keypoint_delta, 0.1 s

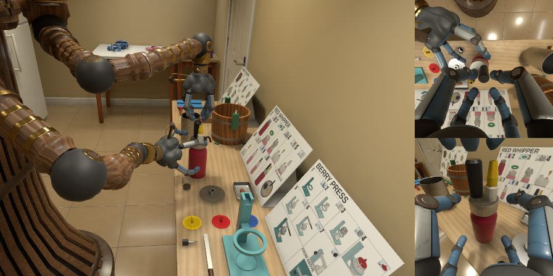R -32 643 1073, 66 32 68, 35 67 -65, 140, tips 0 -80 179, 80 0 179, 0 80 179, -79 0 179. L -9 497 1124, 0 100 0, -77 0 63, 45, tips 0 32 179, 32 -1 179, 0 -32 179, -32 0 178. Base. Camera 783, 3 47 88, 100 -6 0

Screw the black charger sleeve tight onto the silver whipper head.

R472488471498496504502502498t500500500i500500500m500500500r500500500 L501468500503499497496499503i499500500m499500500r500501500 B500500500
